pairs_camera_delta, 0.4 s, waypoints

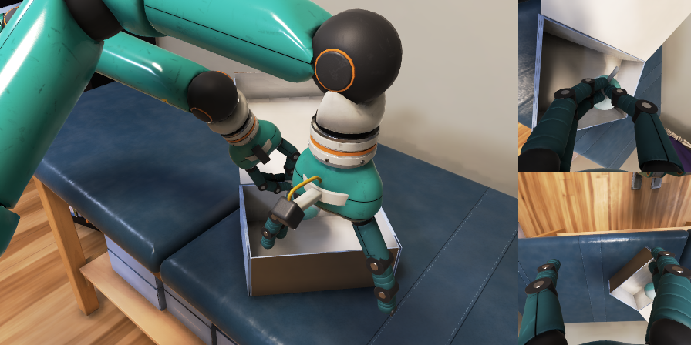R 73 100 489, -1 81 58, -75 -39 54, 126, tips 0 -75 146, 12 74 147, -12 74 147. L 46 10 809, 48 51 71, 79 -60 -10, 0, tips 0 7 146, 12 -4 146, -12 -6 147. Camera 648, 1 -81 -58

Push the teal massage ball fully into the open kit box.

R: position x=+0 y=+0 z=+0 | L: position x=+44 y=+59 z=+14 rotation rx=+2.3 ry=+3.2 rz=+0.6 grip=+1 thumb thumb_x=+0 thumb_y=-31 thumb_z=-21 index index_x=+0 index_y=+23 index_z=-14 middle middle_x=+0 middle_y=+25 middle_z=-14
